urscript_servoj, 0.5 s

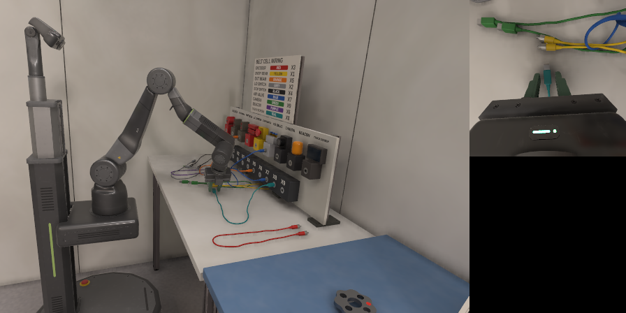R joints 17 36 87 32 67 -117, 504 -79 840, 5 50 -87, 99 -10 -1, 30. Torso joints 347. Base. Camera 106 -1295 1328, 36 90 -25, 93 -35 7
servoj([0.2952, 0.6359, 1.5175, 0.5608, 1.1662, -2.0365])
rq_move(185)
set_torso([0.347])
set_base([0.000, 0.000, 0.0000])

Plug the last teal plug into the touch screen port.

servoj([0.2965, 0.6406, 1.5222, 0.5658, 1.1553, -2.0422])
rq_move(255)
